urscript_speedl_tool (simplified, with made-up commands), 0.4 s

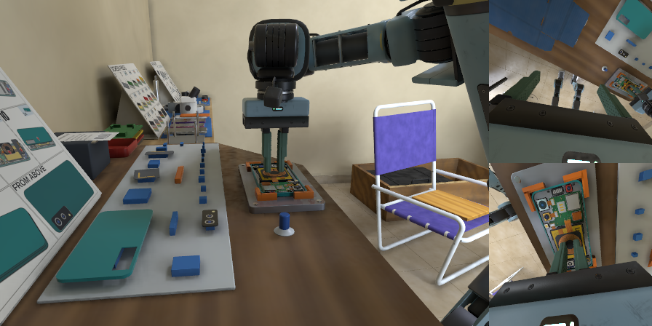R 53 191 606, 0 100 0, -99 0 -10, 14. L 92 -58 235, 0 100 0, -35 0 94, 110. Base. Camera 226, 0 30 96, 100 1 0

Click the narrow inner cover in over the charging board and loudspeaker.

right: speedl(in_tool([-0.038, 0.043, -0.048, 0.00, 0.00, 0.29]), a=5)
right: rq_move(168)
left: speedl(in_tool([0.000, 0.000, 0.000, 0.00, 0.00, 0.00]), a=5)
left: rq_move(0)
set_base([0.000, 0.000, 0.000])
